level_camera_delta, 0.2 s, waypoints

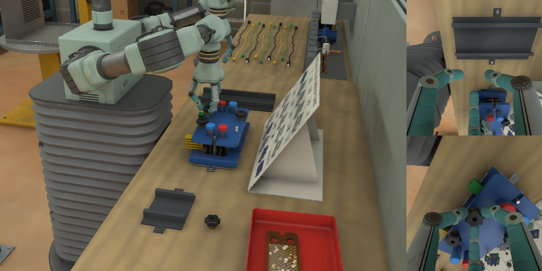R 21 584 1329, 0 100 0, 99 0 -11, 28, tips 0 -21 146, 19 11 146, -19 12 145. L 53 518 1591, 0 100 -1, 96 0 29, 43, tips 0 29 147, 26 -15 146, -25 -15 146. Base. Camera 692, 1 46 89, 100 -1 0

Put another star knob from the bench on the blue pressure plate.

R501500501501574499485t500531481i463479470m536478471 L500500500500500500501t500501500i500500500m500500500 B500500500
